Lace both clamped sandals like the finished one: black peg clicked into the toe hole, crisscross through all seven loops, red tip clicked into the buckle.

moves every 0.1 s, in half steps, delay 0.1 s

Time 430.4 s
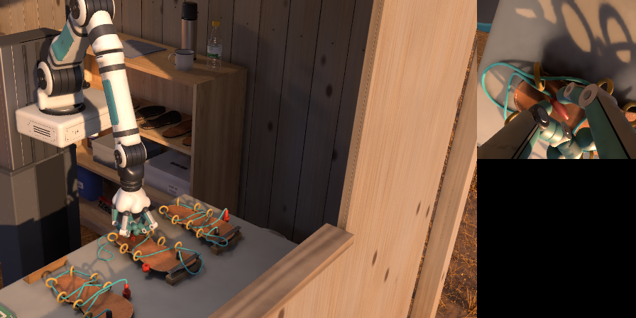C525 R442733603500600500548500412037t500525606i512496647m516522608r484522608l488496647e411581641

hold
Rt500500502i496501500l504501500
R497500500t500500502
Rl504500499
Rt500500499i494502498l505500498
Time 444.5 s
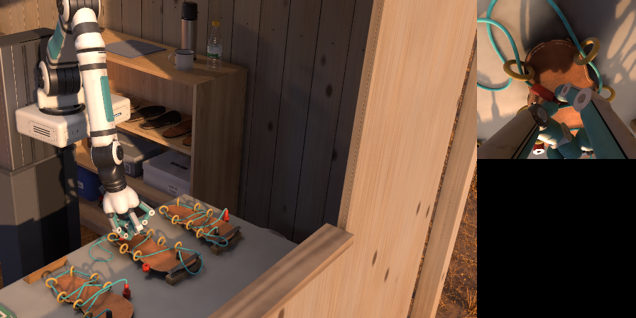C525 R442731597523597496595477478037t500525606i513493650m516522608r484522608l494498645e403579638

R521500509501474509500
R517502507501478509500
R508508504501488504500
R497508502
hold
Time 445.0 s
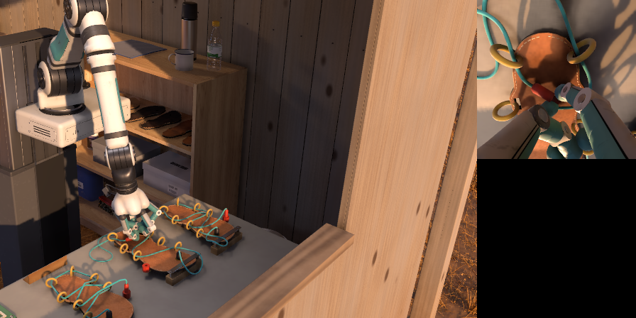C525 R446732599517599501598483495037t500525606i513494650m516522608r484522608l494499645e407581638

R496502501l498499502
Rt500500501l496498503
Rt500500502l494497503
Ri500500499
Rt500500502i505503500l497498500
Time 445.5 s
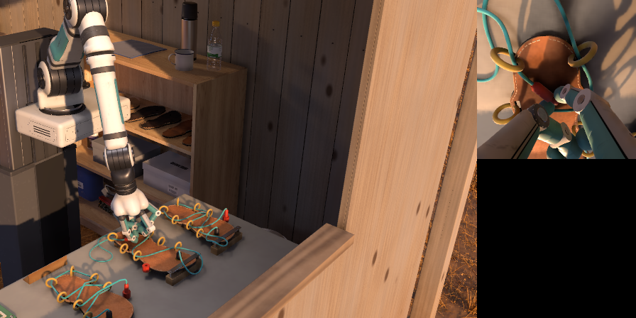C525 R446732599517599501598483494037t500526607i510494649m516522608r484522608l489497648e407581638

Ri505505500l497499500
Rt500499499i505505500l496499500
R498498501t500499499i504502500
Ri503497500l496500500
Rt500500499i502495500l498500500
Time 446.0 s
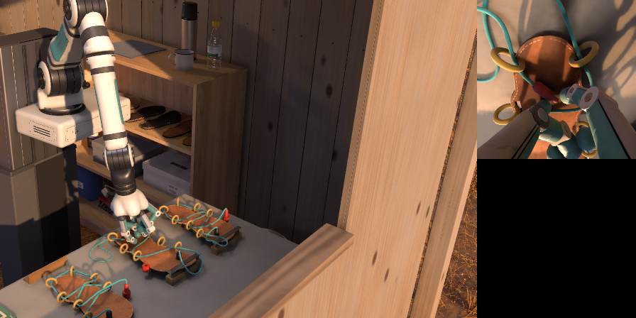C525 R446733599517599501598483494037t500525607i516499648m516522608r484521608l486496648e407581638

Rl500500499
Rt500500501i500498499
Ri499500499
Rt500500502i498500498
Rt500500502i499500499
Rl499499500
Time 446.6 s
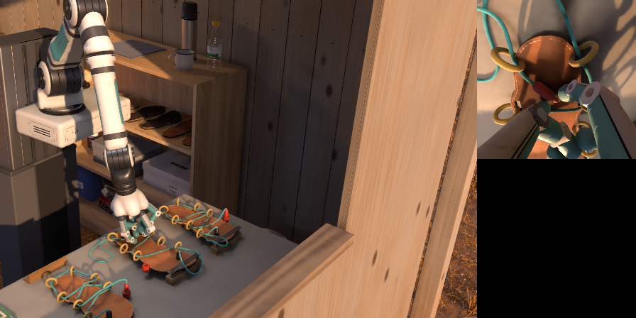C525 R446733599517599501598483494037t500525608i516495647m516522608r484522608l485496647e407581638

Rt500500499
R491498501499496506500t500499499
R481496501499490516500
R473496500499486523500t500500499
R472496498497484524500
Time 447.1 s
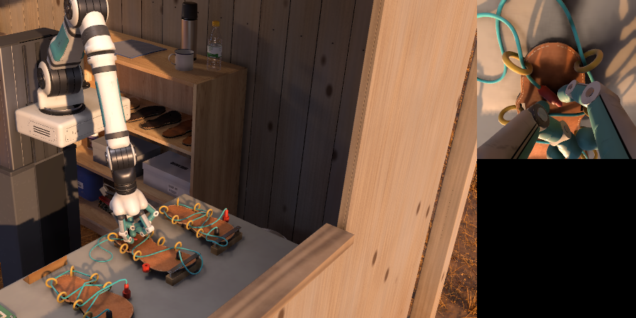C525 R442732599508600501600492501037t500525607i515495647m516522608r484522608l484495647e408581639

R477498499497488517500t500501500
R488504501499496508500t500500501
R496506501500500503500t500500502
hold
hold
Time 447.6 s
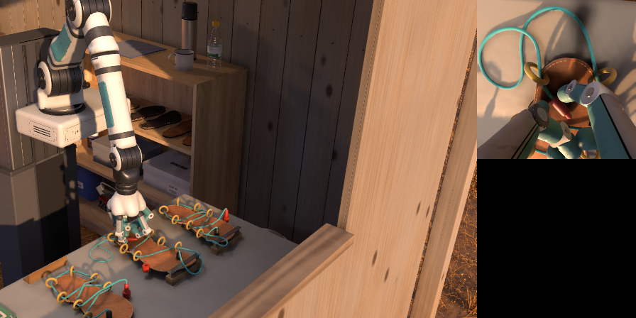C525 R439733598499600500600501506037t500525608i515495647m516522608r484522608l484495647e409582639

Rt500500499i498501500
Rt500499499i496501500l504501500
hold
Rt500500499i496501500
Ri497501500l503501500
Rt500500501i497501500l503501500
Ri497501500
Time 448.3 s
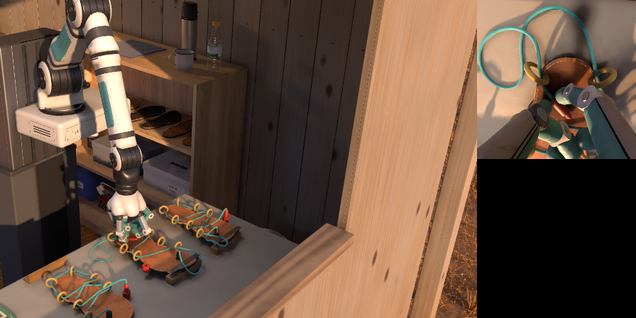C525 R439733598499600500600501506037t500525607i512496647m516522608r484522608l488496648e409582639

Rt500500502l503501500
Rt500500502i497502499
Ri496502499l504502499
Rt500500499l506502498
Ri494502498l507503496
hold
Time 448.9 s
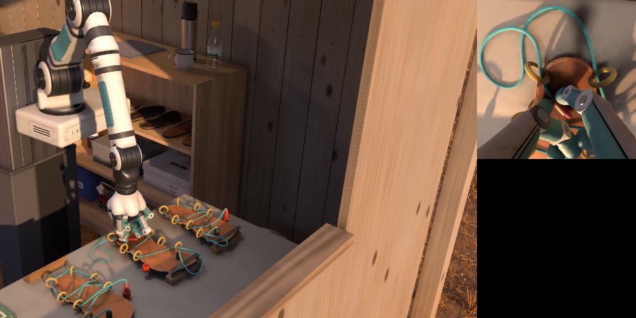C525 R439733598499600500600501506037t500525608i511497649m516522608r484522608l489497649e409582639

hold
R498500501l504501498
R498498501l506501497
R500494500t500500501l508501496
R498490501t500500502i495501498l509500496
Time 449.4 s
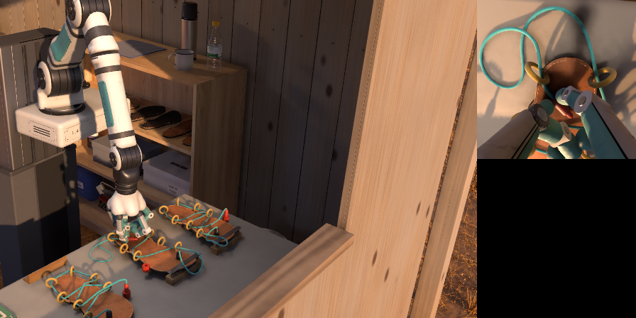C525 R439733598499600500600501506037t500525607i511498649m516522608r484522608l489498648e409581639

Rl509499496
R498496501i495500498l509498496
hold
hold
R498498501
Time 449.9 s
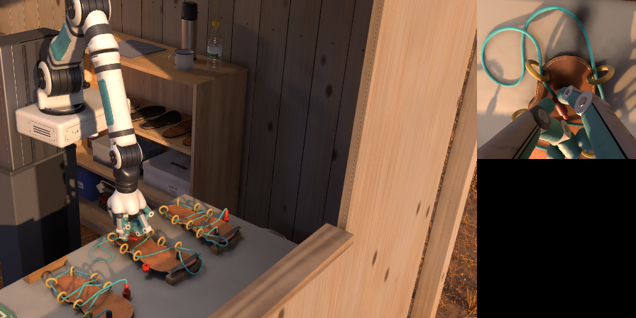C525 R439732598499600500600501506037t500526608i513498650m516522608r484522608l492495647e409581639

R496498501500506500500
R488498501503524500500
R483498500506540498500
R483500497506548498500
R483500497506548498500
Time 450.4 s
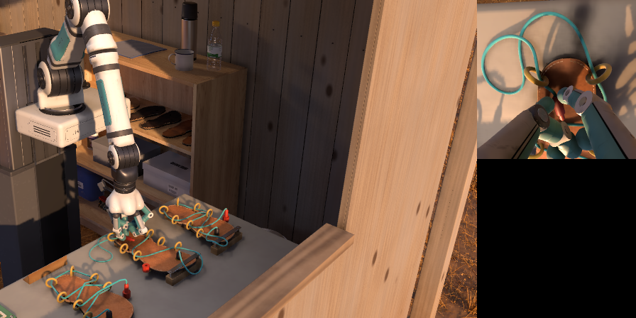C525 R437731598500600503599500485037t500526609i513498650m516522608r484521608l492494647e407581638

R485500496505546497500
R487498495505546497500
R491498494505548497500
R494500492505548497500
R496500491505546494500
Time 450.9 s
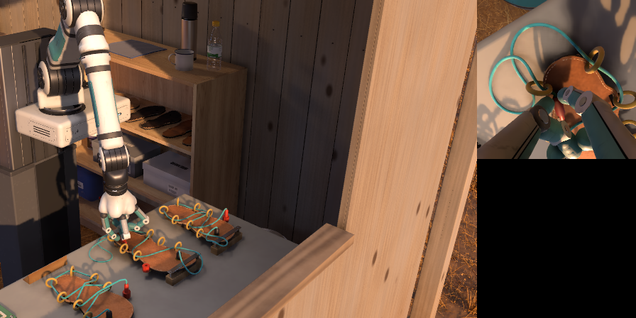C525 R434732597505600507583499444037t500526608i513498650m516522608r484522608l492494647e404581636

R495500489505546494500
R496500488504546495500
R498498490502538496500
R499498496500522497500
hold
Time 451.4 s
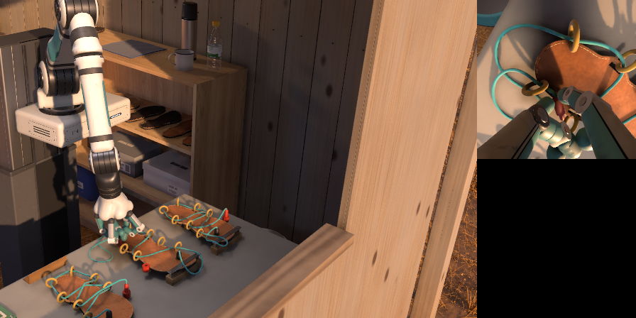C525 R434732594512599507556499417037t500526609i513498650m516522608r484521608l492494647e402581634

hold
R499498498499488496500
R498500494500476490500
R499500491501472487500
R500500490501472487500
